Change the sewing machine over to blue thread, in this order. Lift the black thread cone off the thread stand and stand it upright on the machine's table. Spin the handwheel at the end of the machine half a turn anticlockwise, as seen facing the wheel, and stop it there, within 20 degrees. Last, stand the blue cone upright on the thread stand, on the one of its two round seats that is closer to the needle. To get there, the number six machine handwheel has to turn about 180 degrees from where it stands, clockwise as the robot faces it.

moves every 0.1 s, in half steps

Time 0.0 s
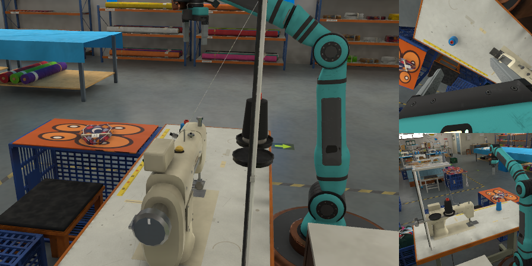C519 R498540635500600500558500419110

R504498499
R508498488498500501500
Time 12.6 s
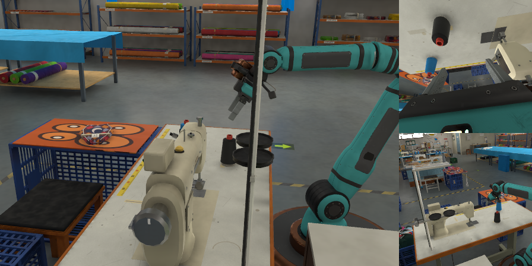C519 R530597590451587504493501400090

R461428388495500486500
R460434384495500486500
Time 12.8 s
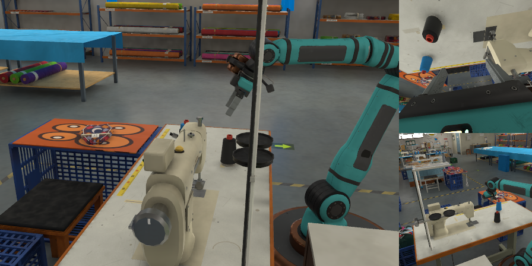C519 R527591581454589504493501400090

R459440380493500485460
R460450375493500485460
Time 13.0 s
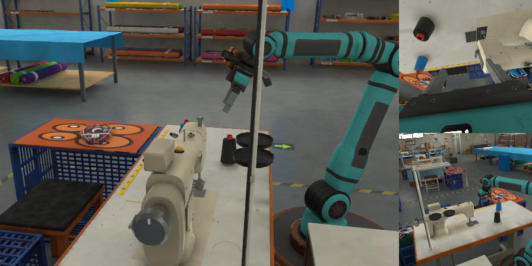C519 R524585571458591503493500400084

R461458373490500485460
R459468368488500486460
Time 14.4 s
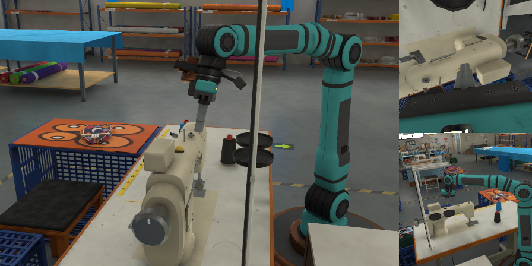C519 R501581491483596477487475404000

R463512363488502489500
R464512364491500492500
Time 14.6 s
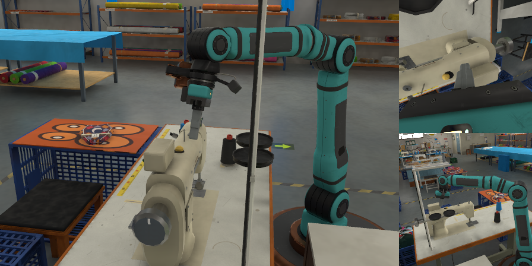C519 R498582479486595474486472405000

R464514364493500492500
R465514366
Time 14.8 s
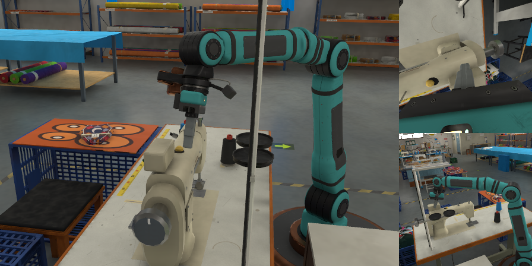C519 R494583468488595472485471406000

R465514366499500496500
R464514367503500497500
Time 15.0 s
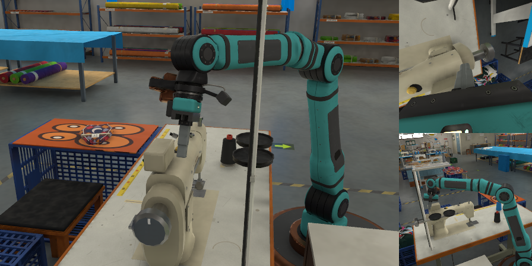C519 R491584456489595472485471406000

R466514370506500498500
R468514382506500498500
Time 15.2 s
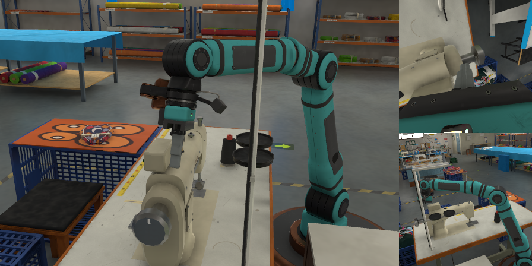C519 R488585444490596474484473405000

R473512396506500498500
R480508422504500499500
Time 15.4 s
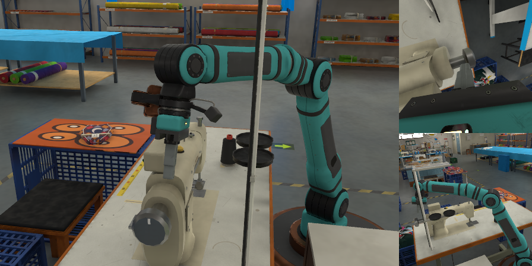C519 R486587435491597476484475405000

R487506445
R492502473
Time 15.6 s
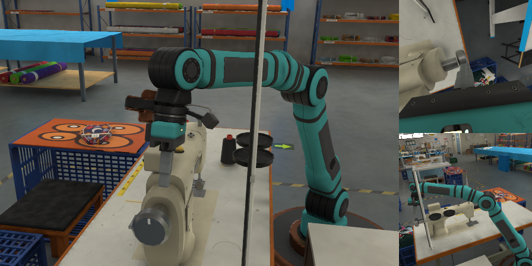C519 R485588430491597477484476404000

R496498490
hold
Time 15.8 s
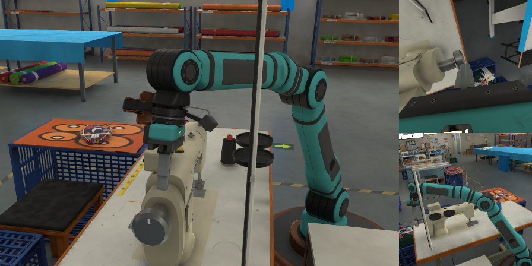C519 R484588427491597477484476404000

R501498502500500500500
hold
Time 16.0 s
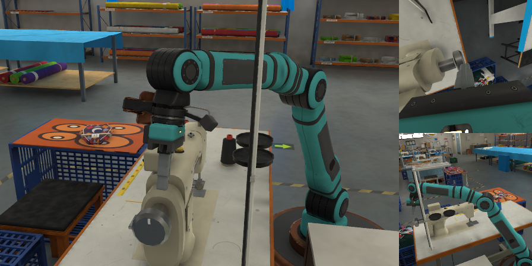C519 R484588427491597477484476404000

hold
R507510499
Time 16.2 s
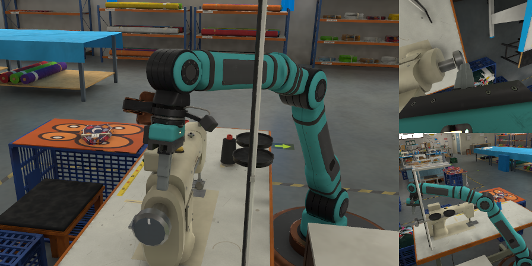C519 R484588427491597477484476404000

R514526498503500500500
R527546495
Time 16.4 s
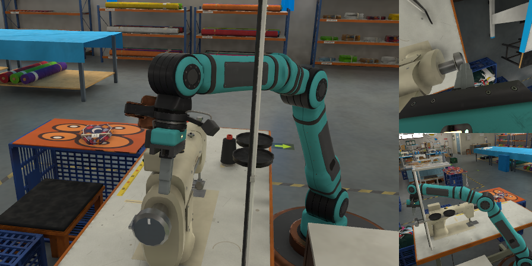C519 R485591427491597478484477404000

R534558494504500499500
R533564495504500499500
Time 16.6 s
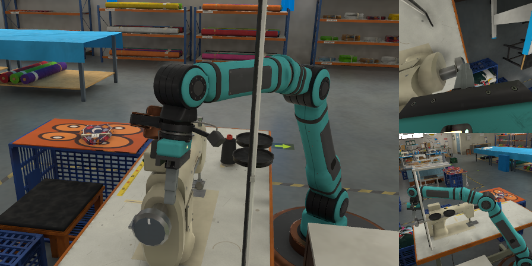C519 R488596426491597479484478404000

R524566497
R513564499
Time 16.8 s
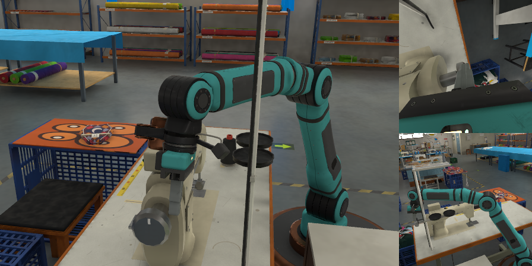C519 R490602425491598480484479404000

R501558502
R493540504
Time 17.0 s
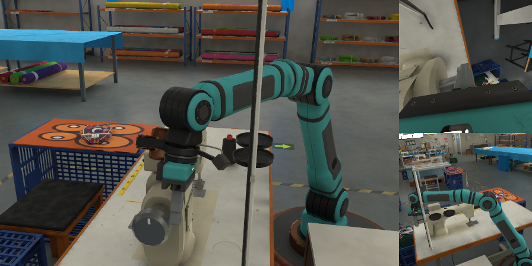C519 R490607425491598480484479403000

R484524506
R481510506
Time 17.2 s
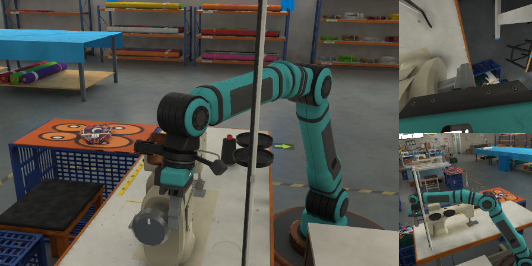C519 R489610426491598480484479403000

R483502504
R486494505
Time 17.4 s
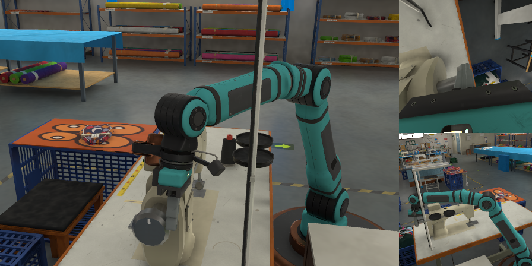C519 R488610426492598480484479403000

R486486505
R481480506
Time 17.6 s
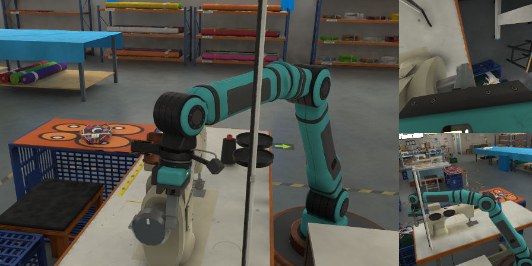C519 R488609426493598480484479403000

R477476507
R470476508
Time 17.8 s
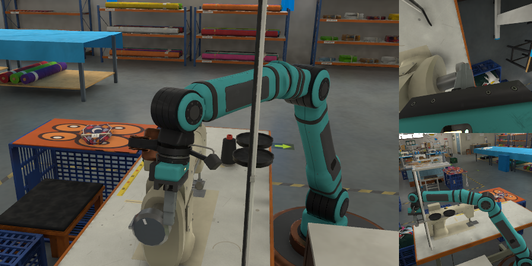C519 R487607426493598480484479403000

R465482509
R464488507
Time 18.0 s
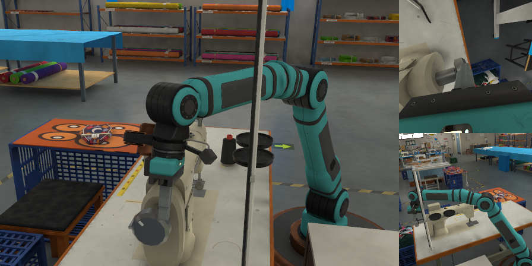C519 R484604426492598480484479404000

R465496509
R464500507
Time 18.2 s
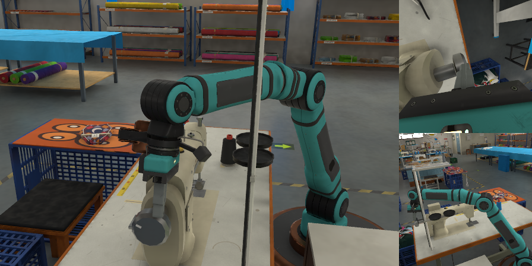C519 R481603427492598480484479404000

R464504510
R464506510
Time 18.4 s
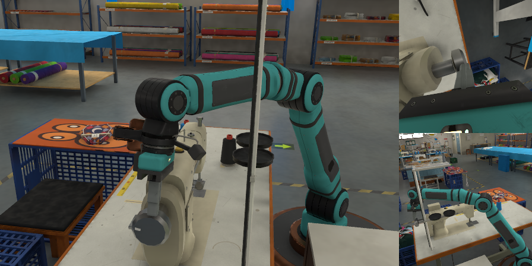C519 R478602427492598480484479404000

R464508510
R465510509
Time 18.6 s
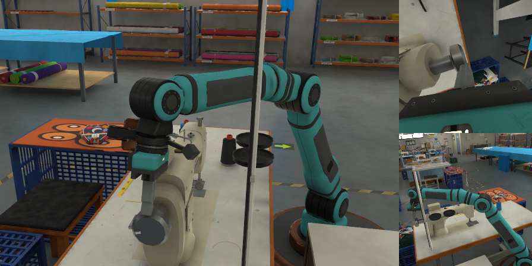C519 R475602428492598480484479404000

R468514509
R470518508
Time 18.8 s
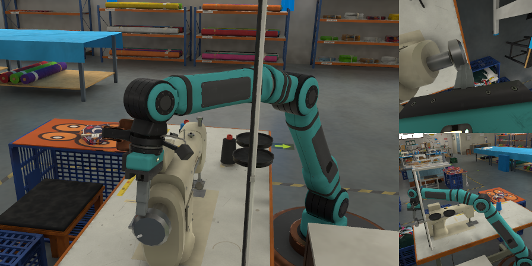C519 R473603428492598480484479404000

R473522508
R475528508
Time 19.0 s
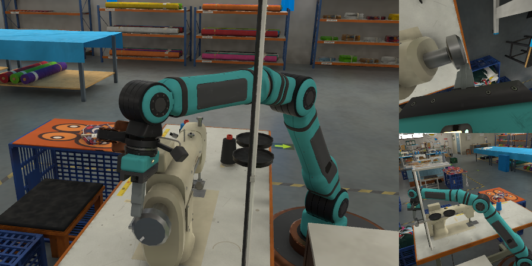C519 R469604429491598480484479404000

R480530507
R488528505
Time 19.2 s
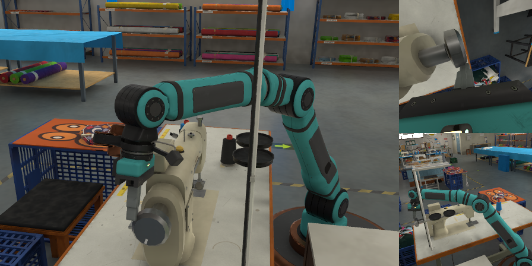C519 R467607429491598480484478404000

R494524505
R494512505
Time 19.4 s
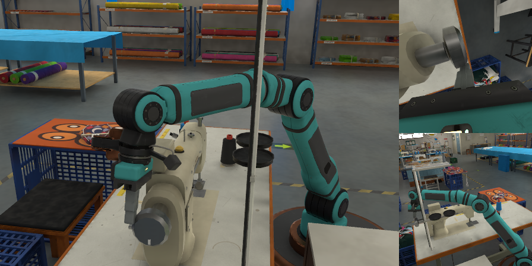C519 R467609429491598480484478404000

R488502505
R481486506
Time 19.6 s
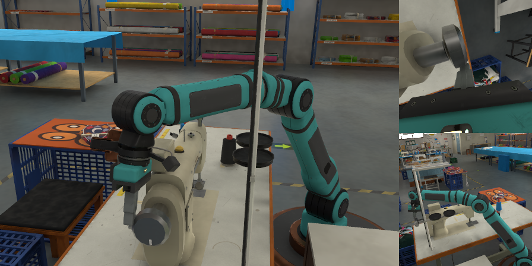C519 R466609429491598480484479404000

R480470507
R495444507498500501500
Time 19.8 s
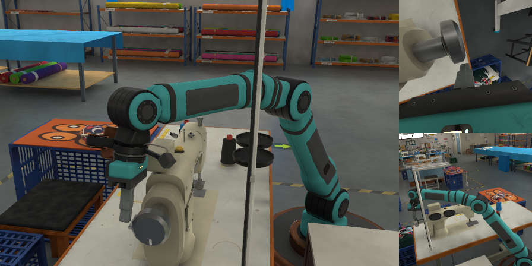C519 R464607430491598480484479404000

R515424505496500501500
R535414504493500501500
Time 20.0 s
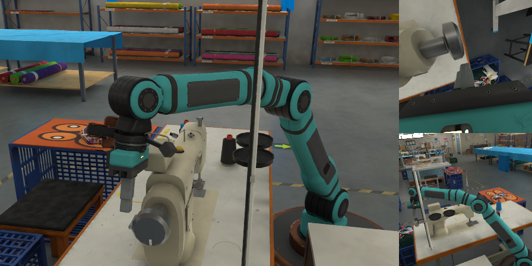C519 R465600430491597479484478404000

R544420504490500501500
R541436504
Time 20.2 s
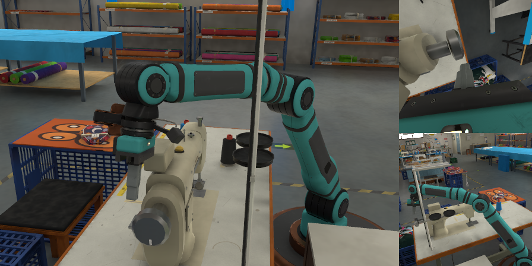C519 R469594430491597476484475404000

R532452504493500501500
R517474501
